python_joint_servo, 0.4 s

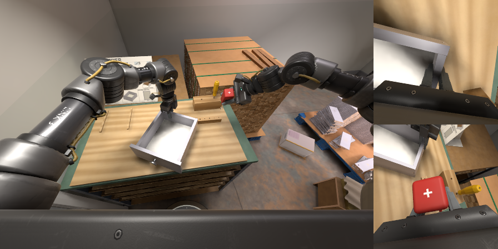R joints 89 48 -87 103 -50 2 44, 610 -188 1102, 35 58 -74, 89 4 46, 42. L joints 91 1 -113 54 -72 14 35, 631 97 957, 0 0 -100, 94 -34 0, 15. Torso joints 825. Base. Head 0 52. Camera 126 0 1513, 61 0 -79, 0 -100 0
right.servo_j([1.548, 0.839, -1.522, 1.790, -0.865, 0.039, 0.766])
right.gripper.move(0.042)
left.servo_j([1.586, 0.021, -1.968, 0.939, -1.250, 0.243, 0.605])
left.gripper.move(0.015)
torso.move(0.825)
base.move(0.000, 0.000, 0.000)
head.move(0.000, 0.909)

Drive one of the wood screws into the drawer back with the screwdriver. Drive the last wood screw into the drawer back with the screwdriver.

right.servo_j([1.511, 0.929, -1.630, 1.853, -0.731, 0.059, 0.073])
right.gripper.move(0.032)
left.servo_j([1.585, 0.014, -1.971, 0.927, -1.257, 0.250, 0.608])
left.gripper.move(0.000)
